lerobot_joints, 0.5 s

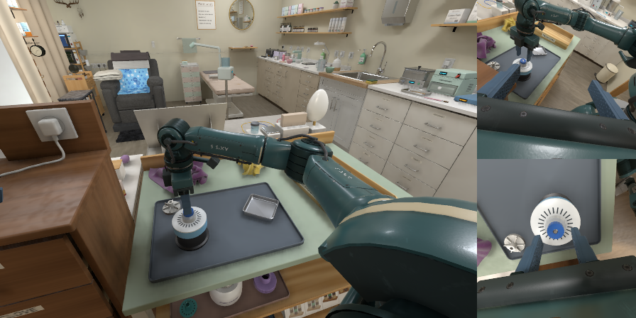R joints 74 42 -71 85 -102 98 156, 522 -243 947, -1 0 -100, -90 43 1, 46. L joints 58 37 -32 106 -64 75 -30, 424 52 1173, -10 -93 -35, -99 7 10, 110. Torso joints 404. Base. Camera 97 -60 1355, 64 -57 -51, -66 -75 0
{"right_j1.pos": 74.4, "right_j2.pos": 42.1, "right_j3.pos": -70.8, "right_j4.pos": 85.5, "right_j5.pos": -101.6, "right_j6.pos": 97.9, "right_j7.pos": 156.2, "right_grip.pos": 42, "left_j1.pos": 57.6, "left_j2.pos": 37.0, "left_j3.pos": -31.9, "left_j4.pos": 105.8, "left_j5.pos": -63.9, "left_j6.pos": 75.0, "left_j7.pos": -29.9, "left_grip.pos": 100, "t1.pos": 404.0, "forward.pos": 0.0, "left.pos": 0.0, "turn_left.pos": 0.0}

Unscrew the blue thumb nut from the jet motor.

{"right_j1.pos": 71.5, "right_j2.pos": 41.8, "right_j3.pos": -71.7, "right_j4.pos": 84.3, "right_j5.pos": -103.6, "right_j6.pos": 94.5, "right_j7.pos": 158.3, "right_grip.pos": 42, "left_j1.pos": 57.6, "left_j2.pos": 37.0, "left_j3.pos": -31.8, "left_j4.pos": 105.8, "left_j5.pos": -63.9, "left_j6.pos": 75.0, "left_j7.pos": -29.9, "left_grip.pos": 100, "t1.pos": 404.1, "forward.pos": 0.1, "left.pos": 0.2, "turn_left.pos": 0.0}
